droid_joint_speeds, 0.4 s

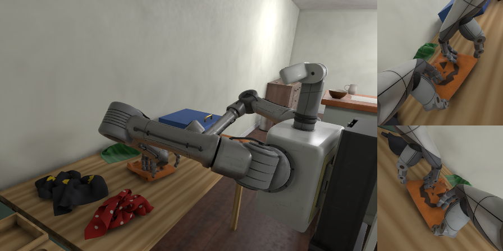R joints 88 48 -104 111 39 -45 85, 665 -45 833, 3 2 -100, 90 43 4, 51, tips 13 17 134, 25 84 136, 7 84 135, -11 85 131. L joints 94 50 -114 112 35 -38 92, 665 74 833, 3 -2 -100, -91 42 -3, 51, tips 13 -17 134, 25 -84 135, 6 -84 135, -12 -85 132. Torso joints 626. Base. Camera -144 811 1426, 60 -74 -31, -76 -65 7

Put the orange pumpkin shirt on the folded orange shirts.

[-0.02, -0.01, 0.01, 0.00, -0.03, -0.02, 0.03, 0.51, 0.000, 0.000, 0.000, 0.000, 0.000, 0.000, 0.000, 0.000, 0.000, 0.000, 0.000, 0.000, -0.01, -0.01, 0.00, 0.00, -0.01, 0.00, 0.00, 0.51, 0.000, 0.000, 0.000, 0.000, 0.000, 0.000, 0.000, 0.000, 0.000, 0.000, 0.000, 0.000, 0.000, 0.000, 0.000, 0.000]
